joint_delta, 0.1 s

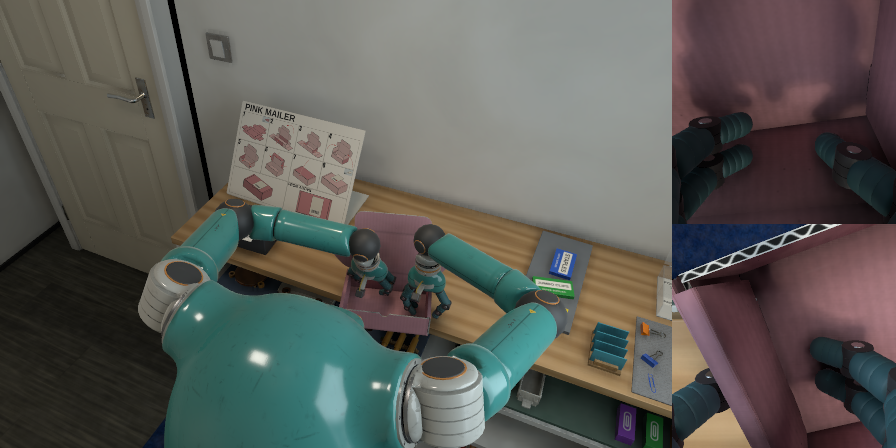R joints 74 37 -70 88 74 -87 -25, 469 -97 840, 1 -4 -100, 0 100 -4, 38, tips 0 -29 145, 12 24 146, -12 28 146. L joints 74 35 -74 101 51 -85 -5, 483 49 857, 38 3 -93, -4 100 2, 40, tips 0 29 145, 12 -28 147, -12 -28 147. Torso joints 486. Base. Camera -424 -283 1890, 68 33 -65, 42 -91 -1

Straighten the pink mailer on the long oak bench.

R498491492481498500490502t500500500i500500501m500504501 L508508500453513570382502t500501500i500500500m500500500 B499500500
